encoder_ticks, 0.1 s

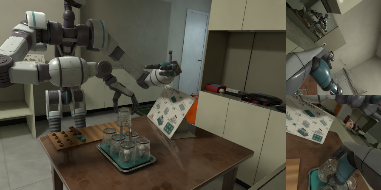R joints 81 24 -86 113 46 -61 36, 545 175 208, 2 1 -100, 55 84 2, 64, tips 22 16 153, 33 99 155, 9 100 155. L joints 28 47 -3 106 115 -43 34, 675 265 455, 1 -100 0, -100 -1 1, 102, tips 21 4 153, 33 -119 155, 9 -119 155. Torso joints 535. Base. Camera 1494 -330 572, -81 53 -24, 53 85 7
2966,2324,1068,3338,2575,1353,2458,64,22,16,153,33,99,155,9,100,155,2369,2588,2014,3251,3360,1559,2439,102,21,4,153,33,-119,155,9,-119,155,535,0,0,2048

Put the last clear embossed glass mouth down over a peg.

2939,2323,1050,3320,2540,1381,2458,49,24,41,149,32,87,153,9,87,152,2369,2588,2014,3251,3360,1559,2439,102,21,4,153,33,-119,155,9,-119,155,535,0,0,2048
